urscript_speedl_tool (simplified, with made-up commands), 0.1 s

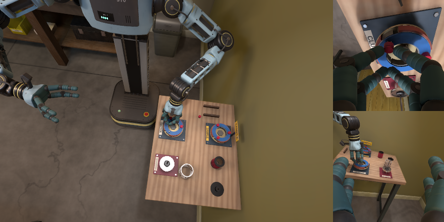R -313 599 304, 97 7 -25, -22 -30 -93, 112, tips 19 -66 131, 19 66 131, -19 66 131, -19 -66 131. L 91 832 351, -8 96 -27, 96 1 -27, 11, tips 19 14 130, 19 -13 131, -19 -7 131, -19 5 131. Base. Camera 906, 8 90 43, 100 -9 0

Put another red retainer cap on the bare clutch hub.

right: speedl(in_tool([0.000, 0.000, 0.000, 0.00, 0.00, 0.00]), a=5)
right: rq_move(0)
right: set_thumb([0.000, 0.000, 0.000])
right: set_index([0.000, 0.000, 0.000])
right: set_middle([0.000, 0.000, 0.000])
right: set_ring([0.000, 0.000, 0.000])
left: speedl(in_tool([0.006, 0.000, 0.013, 0.00, 0.00, 0.00]), a=5)
left: rq_move(255)
left: set_thumb([0.000, 0.000, 0.000])
left: set_index([0.000, 0.000, 0.000])
left: set_middle([0.000, 0.000, 0.000])
left: set_ring([0.000, 0.000, 0.000])
set_base([0.000, 0.000, 0.00])
